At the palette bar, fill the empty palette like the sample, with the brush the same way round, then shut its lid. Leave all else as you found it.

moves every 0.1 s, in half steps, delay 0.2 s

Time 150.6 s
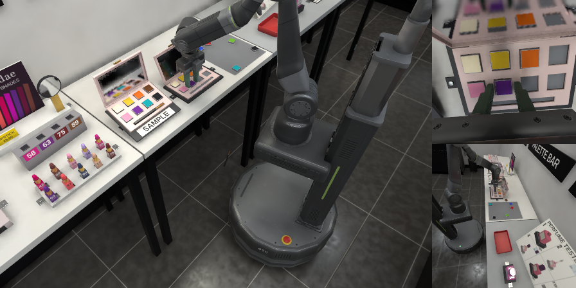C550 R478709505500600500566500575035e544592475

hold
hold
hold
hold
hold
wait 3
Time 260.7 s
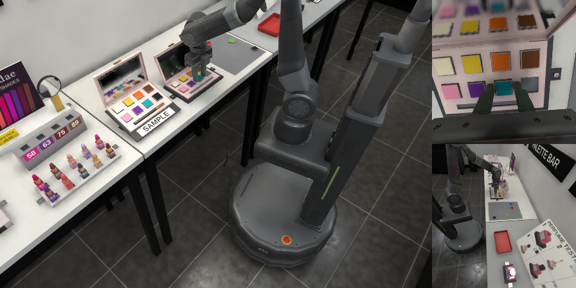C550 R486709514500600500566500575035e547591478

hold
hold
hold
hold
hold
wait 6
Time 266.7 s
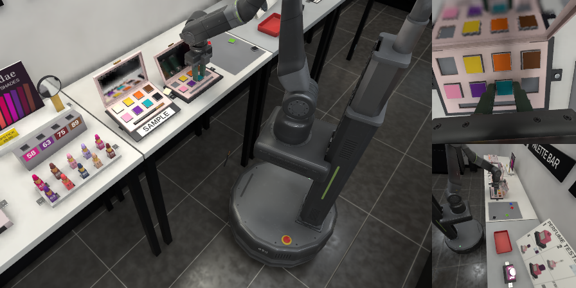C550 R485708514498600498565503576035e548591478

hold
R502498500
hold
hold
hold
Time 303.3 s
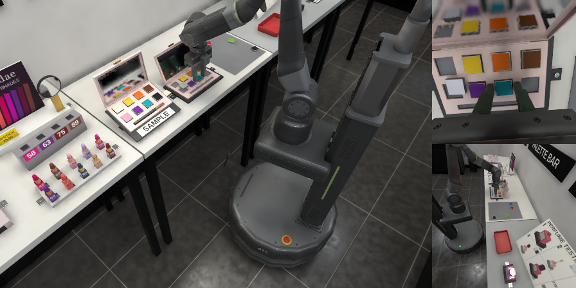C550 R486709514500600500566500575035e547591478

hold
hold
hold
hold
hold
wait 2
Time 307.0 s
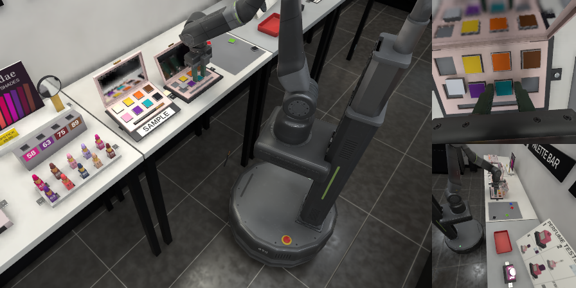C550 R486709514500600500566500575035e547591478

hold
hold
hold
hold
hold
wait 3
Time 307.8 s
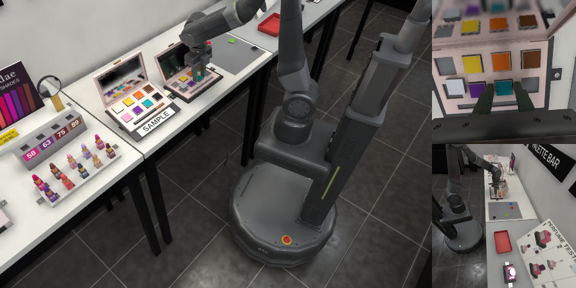C550 R486709514500600500566500575035e547591478

hold
hold
hold
hold
hold
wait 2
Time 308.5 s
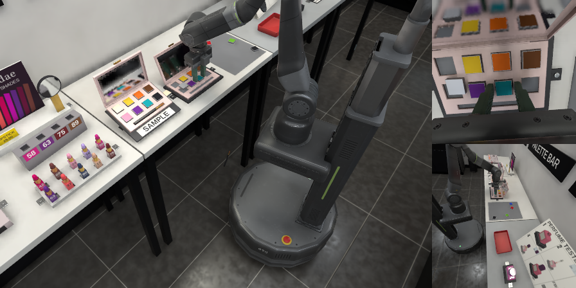C550 R486709514500600500566500575035e547591478

hold
hold
hold
hold
hold
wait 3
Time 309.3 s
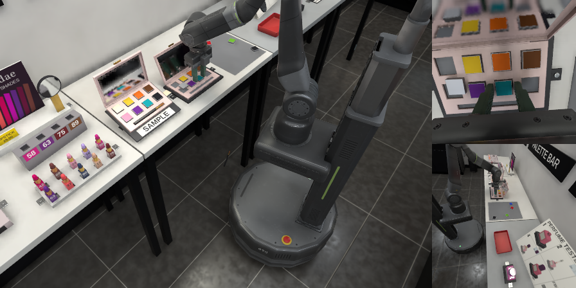C550 R486709514500600500566500575035e547591478

hold
hold
hold
hold
hold
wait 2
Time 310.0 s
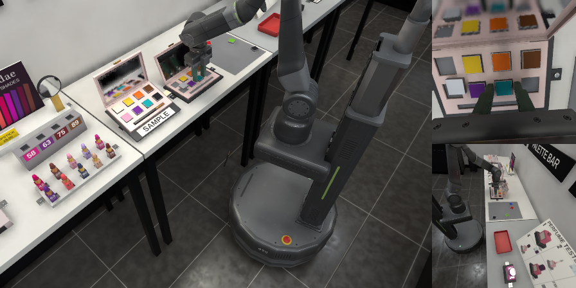C550 R486709514500600500566500575035e547591478

hold
hold
hold
hold
hold
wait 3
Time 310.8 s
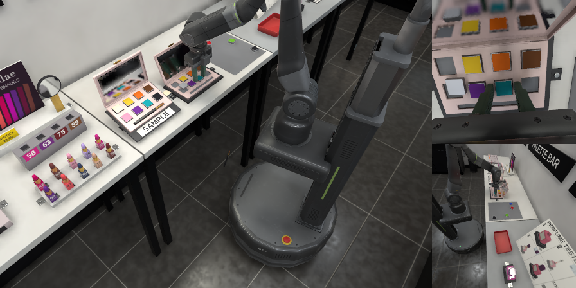C550 R486709514500600500566500575035e547591478

hold
hold
hold
hold
hold
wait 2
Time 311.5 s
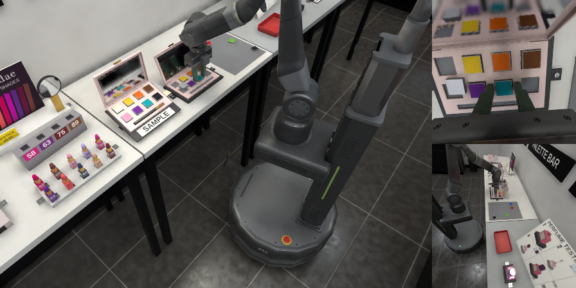C550 R486709514500600500566500575035e547591478

hold
hold
hold
hold
hold
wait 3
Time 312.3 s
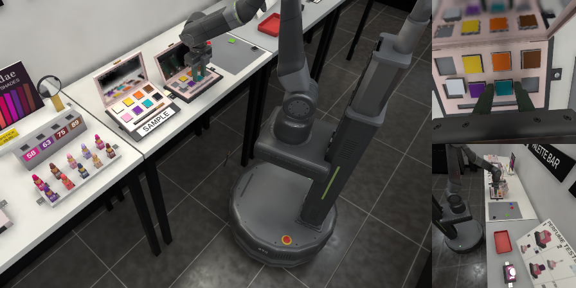C550 R486709514500600500566500575035e547591478

hold
hold
hold
hold
hold
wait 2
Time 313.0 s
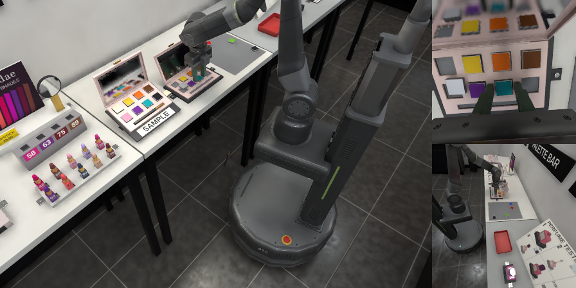C550 R486709514500600500566500575035e547591478

hold
hold
hold
hold
hold
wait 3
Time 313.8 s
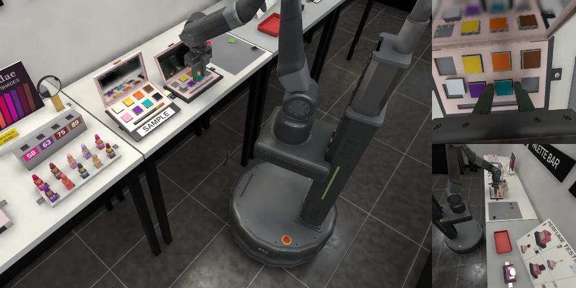C550 R486709514500600500566500575035e547591478

hold
hold
hold
hold
hold
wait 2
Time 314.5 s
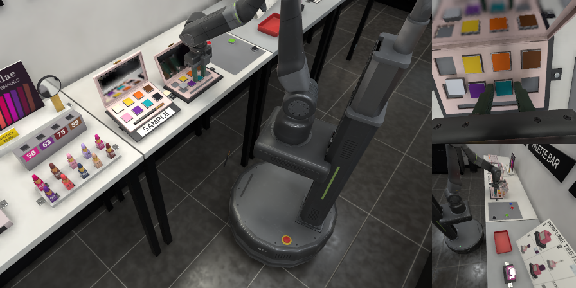C550 R486709514500600500566500575035e547591478

hold
hold
hold
hold
hold
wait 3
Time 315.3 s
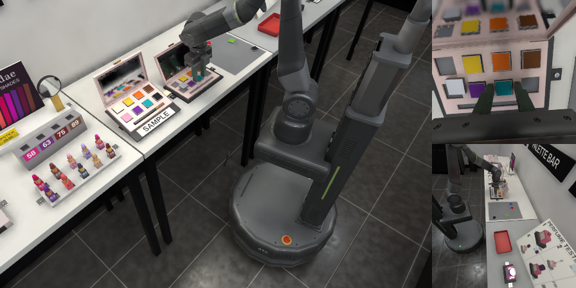C550 R486709514500600500566500575035e547591478

hold
hold
hold
hold
hold
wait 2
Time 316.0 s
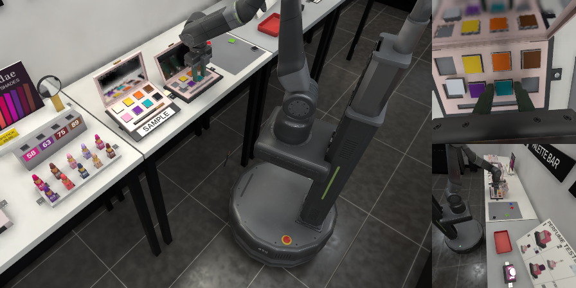C550 R486709514500600500566500575035e547591478

hold
hold
hold
hold
hold
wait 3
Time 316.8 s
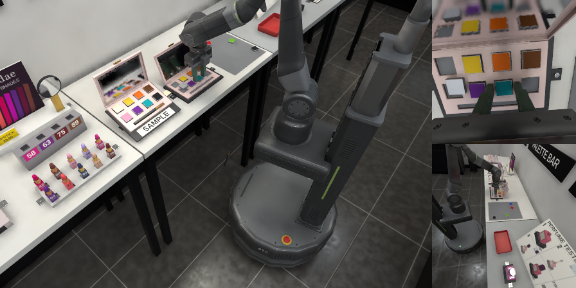C550 R486709514500600500566500575035e547591478

hold
hold
hold
hold
hold
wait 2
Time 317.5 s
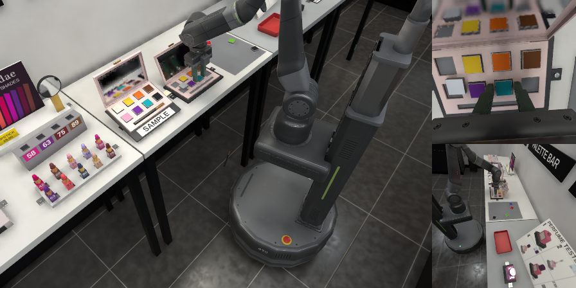C550 R486709514500600500566500575035e547591478

hold
hold
hold
hold
hold
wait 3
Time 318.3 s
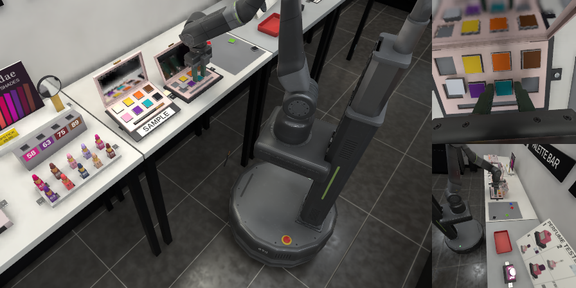C550 R486709514500600500566500575035e547591478

hold
hold
hold
hold
hold
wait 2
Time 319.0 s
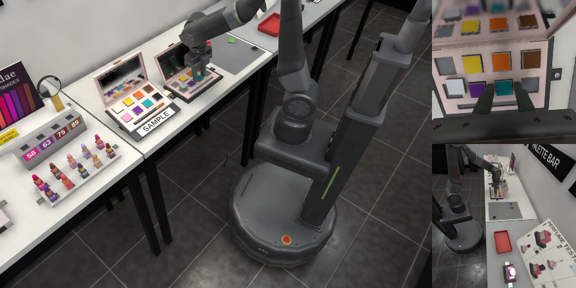C550 R486709514500600500566500575035e547591478

hold
hold
hold
hold
hold
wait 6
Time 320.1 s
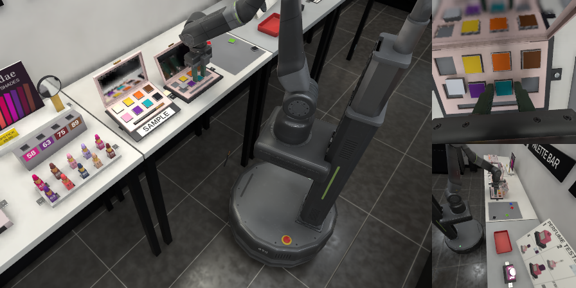C550 R486709514500600500566500575035e547591478

hold
hold
hold
hold
hold
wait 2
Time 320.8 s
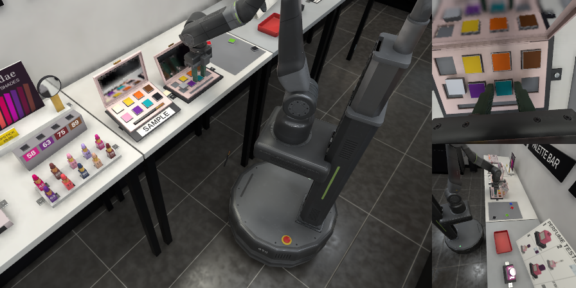C550 R486709514500600500566500575035e547591478

hold
hold
hold
hold
hold
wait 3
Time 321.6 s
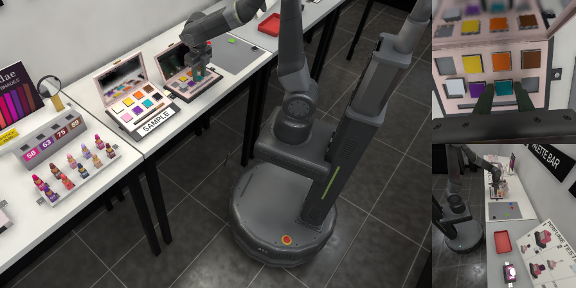C550 R486709514500600500566500575035e547591478

hold
hold
hold
hold
hold
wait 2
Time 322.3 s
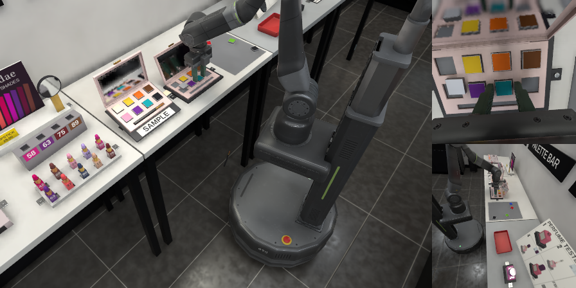C550 R486709514500600500566500575035e547591478

hold
hold
hold
hold
hold
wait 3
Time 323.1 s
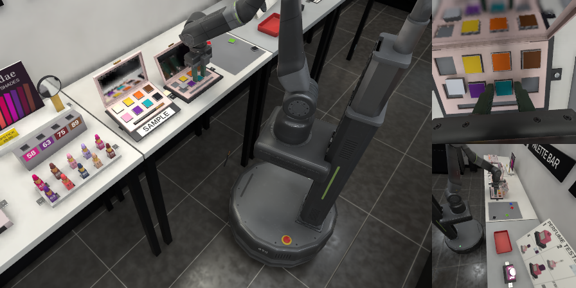C550 R486709514500600500566500575035e547591478

hold
hold
hold
hold
hold
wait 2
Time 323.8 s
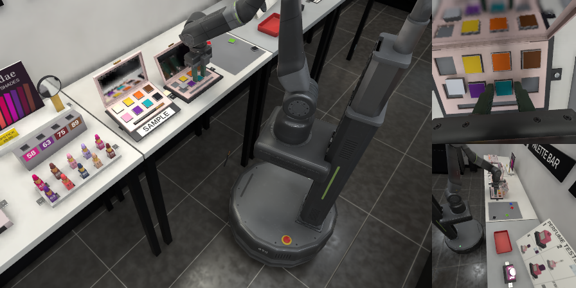C550 R486709514500600500566500575035e547591478

hold
hold
hold
hold
hold
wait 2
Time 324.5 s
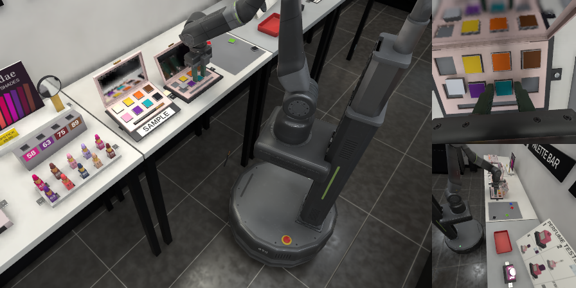C550 R486709514500600500566500575035e547591478

hold
R502508500
R502502500
R502494500
R500484502
R500478510
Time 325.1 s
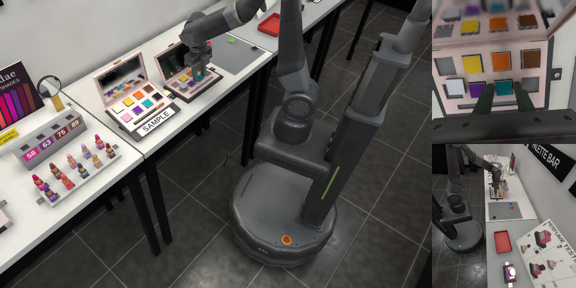C550 R486709514500600500566500575035e547591478

R499482533
R498490555
R496498567
R498504565
R500510542
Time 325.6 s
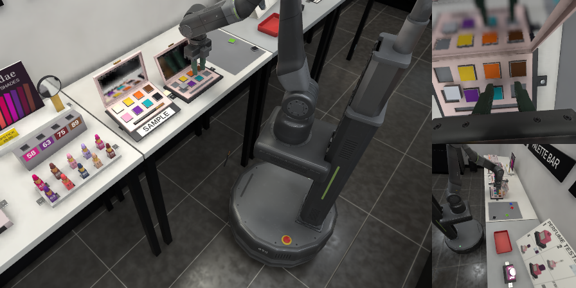C550 R485705524500600500566500575035e546592482

R501514518
R501512504
R502512500
hold
hold
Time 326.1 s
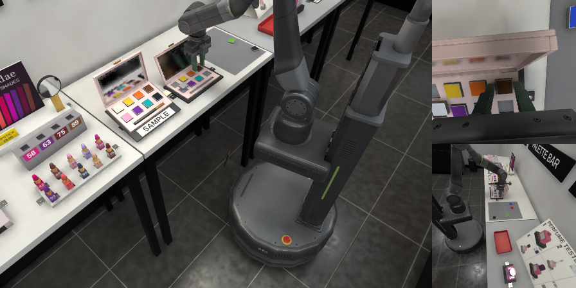C550 R485708530500600500566500575035e543593485

hold
R502500498500500500494
hold
hold
R502498500
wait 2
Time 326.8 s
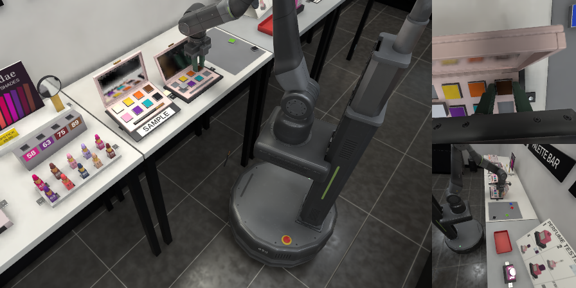C550 R485709530500600500566500575030e543593485

hold
hold
hold
hold
hold
hold
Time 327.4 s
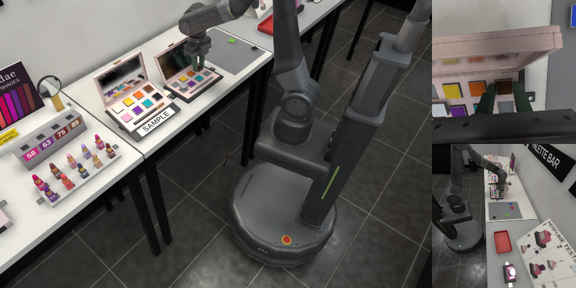C550 R485708530500600500566500575030e543593485

hold
hold
hold
hold
hold
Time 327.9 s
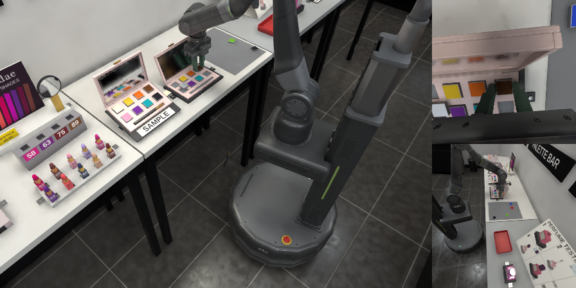C550 R485708530500600500566500575030e543593485

hold
hold
hold
hold
hold
hold
